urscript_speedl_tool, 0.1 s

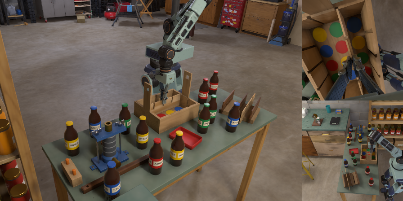R 101 692 1238, 1 100 0, -62 0 79, 5. Base. Camera 779, 2 49 87, 100 -5 0

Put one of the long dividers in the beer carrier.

speedl(in_tool([0.000, 0.000, 0.000, 0.00, 0.00, 0.00]), a=5)
rq_move(209)
set_base([0.000, 0.000, 0.00])
